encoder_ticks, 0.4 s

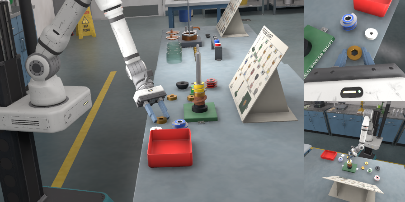R joints -4 32 130 -118 40 -20, 573 -93 797, 55 -53 -65, -70 -72 0, 41. Torso joints 396. Camera 1006 -1502 1383, -29 90 -33, 96 29 -7
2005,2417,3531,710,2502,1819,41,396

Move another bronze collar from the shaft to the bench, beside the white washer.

2005,2418,3531,710,2502,1819,74,396
